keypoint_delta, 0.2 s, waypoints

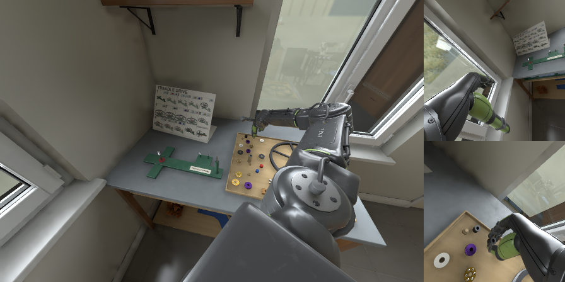R 265 567 684, 3 100 0, 21 -1 98, 9, tips 16 33 124, 24 57 125, 6 57 125, -10 41 58, -22 41 53. L -319 115 -161, -10 97 24, 35 26 -90, 96, tips 15 12 123, 21 -106 124, 4 -106 125, -13 -107 122, -28 -104 102. Base. Head -48 42. Camera 615, 0 67 74, 100 0 0

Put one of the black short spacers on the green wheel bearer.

R488474494503499508499499491t501510497i499496498m500495498r500500500l500501498 L500500499501500501501500501
